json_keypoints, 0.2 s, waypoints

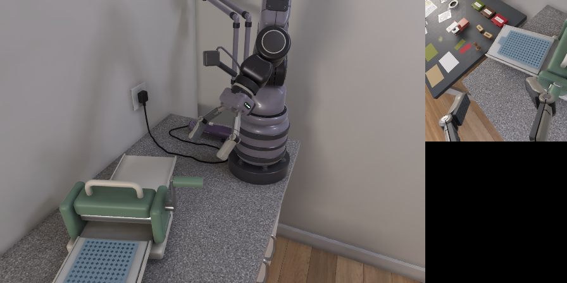R 293 292 336, 68 23 -70, 27 -96 -6, 69. Camera 446 690 617, -32 -78 -54, -93 37 0
{"arm": {"points": [211.9, 264.0, 420.2, 281.4, 334.5, 339.2, 305.1, 248.9, 333.8]}}

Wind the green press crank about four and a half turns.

{"arm": {"points": [213.0, 275.4, 409.4, 293.4, 329.1, 325.6, 305.0, 240.9, 327.4]}}
